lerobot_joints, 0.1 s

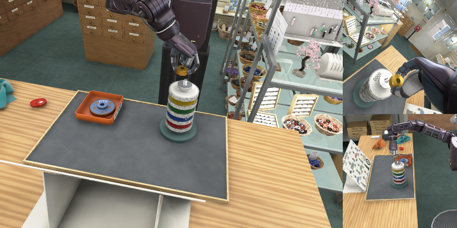R joints 111 19 -94 60 134 -77 -48, 543 15 280, 0 0 -100, -1 100 0, 29, tips 13 18 104, 20 59 105, 5 60 105, -9 35 47, -18 35 43. Torso joints 656. Base. Camera 1192 36 661, -75 -4 -66, -14 99 10
{"j1.pos": 111.4, "j2.pos": 18.6, "j3.pos": -94.4, "j4.pos": 60.5, "j5.pos": 133.9, "j6.pos": -76.9, "j7.pos": -48.1, "grip.pos": 36, "thumb_x.pos": 12.6, "thumb_y.pos": 17.9, "thumb_z.pos": 104.5, "index_x.pos": 19.9, "index_y.pos": 59.3, "index_z.pos": 105.4, "middle_x.pos": 5.0, "middle_y.pos": 59.5, "middle_z.pos": 105.2, "ring_x.pos": -8.8, "ring_y.pos": 35.3, "ring_z.pos": 47.5, "little_x.pos": -18.3, "little_y.pos": 35.3, "little_z.pos": 42.9, "t1.pos": 655.9, "forward.pos": 0.0, "left.pos": 0.0, "turn_left.pos": 0.0}

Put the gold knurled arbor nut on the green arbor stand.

{"j1.pos": 110.2, "j2.pos": 17.7, "j3.pos": -93.9, "j4.pos": 61.9, "j5.pos": 134.0, "j6.pos": -76.4, "j7.pos": -49.6, "grip.pos": 17, "thumb_x.pos": 13.5, "thumb_y.pos": 33.6, "thumb_z.pos": 100.7, "index_x.pos": 18.9, "index_y.pos": 51.7, "index_z.pos": 103.7, "middle_x.pos": 5.0, "middle_y.pos": 53.5, "middle_z.pos": 103.4, "ring_x.pos": -9.0, "ring_y.pos": 35.5, "ring_z.pos": 47.3, "little_x.pos": -17.9, "little_y.pos": 34.9, "little_z.pos": 43.2, "t1.pos": 655.7, "forward.pos": -0.1, "left.pos": 0.1, "turn_left.pos": 0.0}
